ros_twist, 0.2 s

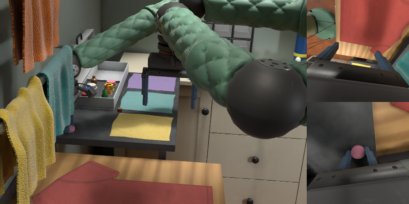R 964 -147 15, 0 0 -100, 0 100 0, 41. L 620 162 252, 0 0 -100, 100 0 0, 110. Base. Camera 562 1331 708, 8 -93 -37, -99 -10 4

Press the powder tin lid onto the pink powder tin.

right_twist: {linear: {x: 0.002, y: -0.003, z: 0.078}, angular: {x: 0.00, y: 0.00, z: 0.00}}
right_gripper: {position: 0.032}
left_twist: {linear: {x: 0.000, y: 0.000, z: 0.000}, angular: {x: 0.00, y: 0.00, z: 0.00}}
left_gripper: {position: 0.110}
cmd_vel: {linear: {x: 0.000, y: 0.000}, angular: {z: 0.00}}
